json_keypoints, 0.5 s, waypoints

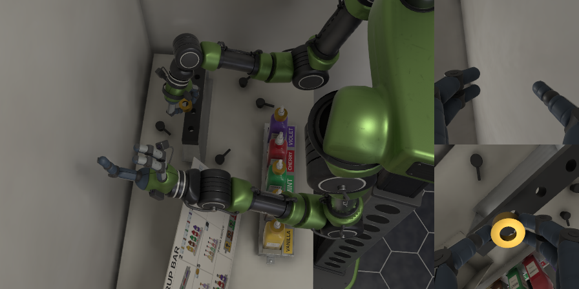R 496 -49 239, -6 -15 -99, -40 -90 16, 29, tips 0 -24 145, 12 22 146, -12 23 146. L 461 324 691, 45 12 88, 85 23 -47, 63, tips 0 41 146, 12 -40 147, -12 -40 146. Base. Camera 176 617 1548, 13 -39 -91, -96 -29 -1
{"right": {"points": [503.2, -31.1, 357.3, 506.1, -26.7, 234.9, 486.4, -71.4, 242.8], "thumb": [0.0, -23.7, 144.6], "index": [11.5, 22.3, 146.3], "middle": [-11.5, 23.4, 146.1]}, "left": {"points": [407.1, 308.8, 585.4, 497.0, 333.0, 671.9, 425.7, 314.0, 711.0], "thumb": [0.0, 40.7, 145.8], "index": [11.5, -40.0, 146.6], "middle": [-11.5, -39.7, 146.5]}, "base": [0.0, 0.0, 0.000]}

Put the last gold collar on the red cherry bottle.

{"right": {"points": [307.5, -11.9, 367.7, 305.8, -7.2, 246.5, 313.2, -40.7, 250.1], "thumb": [0.0, -4.0, 137.6], "index": [11.5, 5.9, 140.9], "middle": [-11.5, 7.5, 141.1]}, "left": {"points": [407.2, 308.5, 585.5, 497.1, 332.8, 671.8, 426.0, 313.7, 711.0], "index": [11.5, -39.7, 146.6], "middle": [-11.5, -39.4, 146.4]}, "base": [0.2, -0.1, 0.000]}
